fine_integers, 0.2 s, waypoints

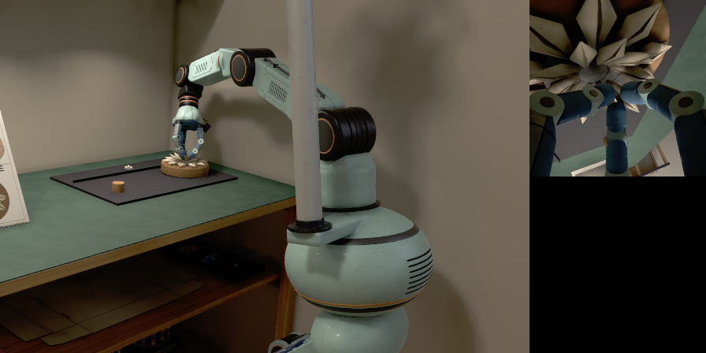R 547 -84 68, -37 36 -86, -79 36 49, 8, tips 0 -11 145, 11 5 145, -11 5 145. Base. Camera -804 1252 518, 60 -76 -25, -77 -63 9
54745,-8421,6804,15190,-24798,-7890,768,0,-1122,14501,1097,520,14519,-1107,501,14520,0,0,0

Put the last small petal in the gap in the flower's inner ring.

54746,-8421,6303,15194,-24811,-7885,450,0,-1117,14501,824,490,14417,-857,516,14418,-20,0,0
